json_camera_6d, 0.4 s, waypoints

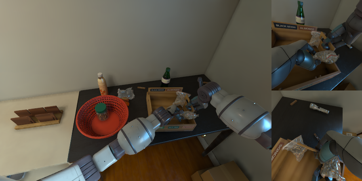R 371 111 867, -50 39 77, 86 33 39, 0, tips 21 52 151, 30 64 153, 7 55 148. L 308 190 843, 67 60 44, -3 61 -79, 0, tips 31 -61 149, 31 -85 155, 7 -50 149. Base. Head 12 44. Camera 1528, 0 -72 -69
{"right": {"position": [0.371, 0.111, 0.867], "rotation": [0.100, -0.860, 0.500, 0.861, 0.326, 0.390], "gripper": 0.000, "thumb": [0.021, 0.052, 0.151], "index": [0.030, 0.064, 0.153], "middle": [0.007, 0.055, 0.148]}, "left": {"position": [0.308, 0.190, 0.843], "rotation": [0.739, -0.517, -0.431, -0.032, 0.613, -0.790], "gripper": 0.000, "thumb": [0.031, -0.061, 0.149], "index": [0.031, -0.085, 0.155], "middle": [0.007, -0.050, 0.149]}, "base": [0.000, 0.000, 0.000], "head": [0.211, 0.768]}

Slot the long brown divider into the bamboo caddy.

{"right": {"position": [0.372, 0.122, 0.878], "rotation": [0.107, -0.859, 0.500, 0.846, 0.343, 0.408], "gripper": 0.000, "thumb": [0.025, 0.081, 0.138], "index": [0.029, 0.047, 0.144], "middle": [0.007, 0.058, 0.149]}, "left": {"position": [0.306, 0.191, 0.832], "rotation": [0.735, -0.535, -0.417, -0.033, 0.586, -0.809], "gripper": 0.000, "thumb": [0.027, -0.082, 0.138], "index": [0.029, -0.058, 0.146], "middle": [0.007, -0.050, 0.148]}, "base": [0.000, 0.000, 0.000], "head": [0.208, 0.768]}
